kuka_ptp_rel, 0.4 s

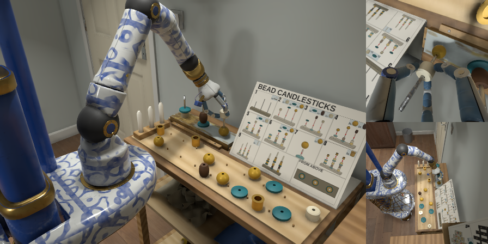R joints -8 32 7 107 -57 38 -17, 592 11 140, 38 -38 -84, 31 91 -27, 35, tips 0 -27 147, 21 13 146, -21 14 147. Torso joints 502. Base. Camera -252 -702 688, 58 66 -47, 74 -67 -4

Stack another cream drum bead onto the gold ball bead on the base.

PTP_REL {A1 -2.36, A2 3.91, A3 -2.85, A4 0.84, A5 -5.00, A6 -3.33, A7 6.78}
GRIP(20.1)
SET_thumb({thumb_x 0.0, thumb_y 0.5, thumb_z -0.9})
SET_index({index_x 2.0, index_y 0.5, index_z -0.3})
SET_middle({middle_x -0.6, middle_y -1.1, middle_z -0.5})
